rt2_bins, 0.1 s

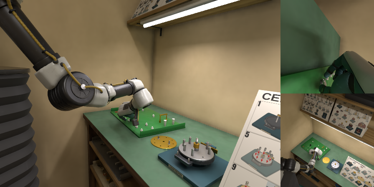R 535 -268 23, 69 16 -71, -23 97 0, 8, tips 15 31 125, 15 63 126, 6 44 74, -10 40 66, -21 39 60. Base. Camera -167 -672 323, 89 42 -19, 44 -90 4

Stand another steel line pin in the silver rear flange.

0 128 128 128 128 128 128 250 128 133 128 128 123 128 128 128 128 128 128 128 128 128 128 128 128 128
